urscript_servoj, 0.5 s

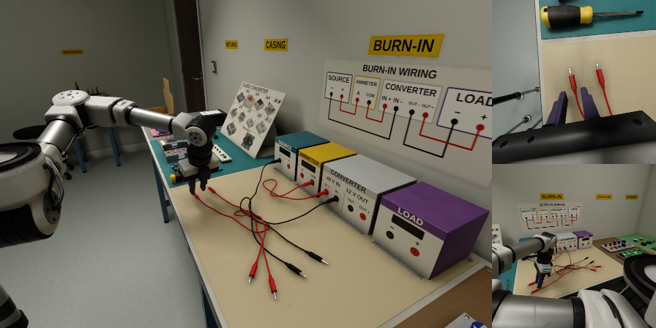R joints -67 106 90 124 89 96 -141, 644 100 45, 4 33 -94, 100 -10 1, 26. Torso joints 578. Base. Camera 307 -539 466, 58 69 -43, 76 -65 -2
servoj([-1.1658, 1.8463, 1.5733, 2.1687, 1.5600, 1.6748, -2.4651])
rq_move(195)
set_torso([0.578])
set_base([0.000, 0.000, 0.0000])

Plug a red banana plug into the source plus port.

servoj([-1.1928, 1.7977, 1.6328, 2.1615, 1.6391, 1.6483, -2.4416])
